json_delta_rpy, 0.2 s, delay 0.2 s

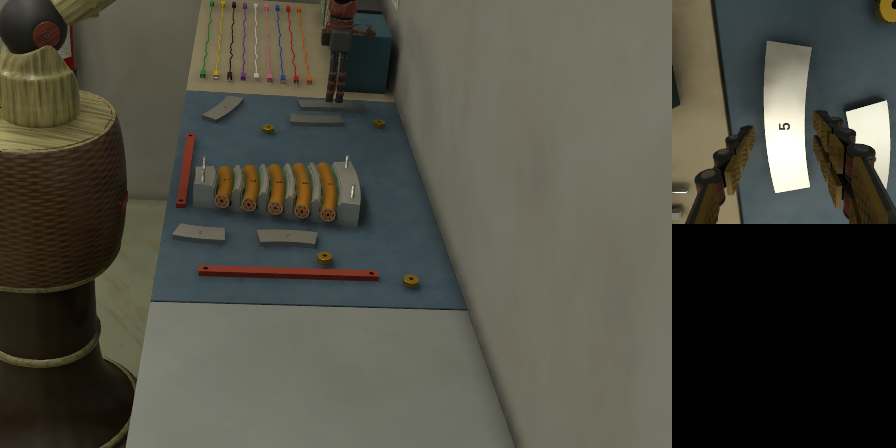R 628 566 53, -1 0 -100, 13 -99 0, 59. Base. Camera 641 -1599 935, 1 86 -51, 99 4 10

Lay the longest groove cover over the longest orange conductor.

{"arm": {"position": {"x": 0.1, "y": 0.1, "z": -8.6}, "rotation": {"roll": -0.1, "pitch": 0.1, "yaw": 0.2}, "grip": 0.26}}
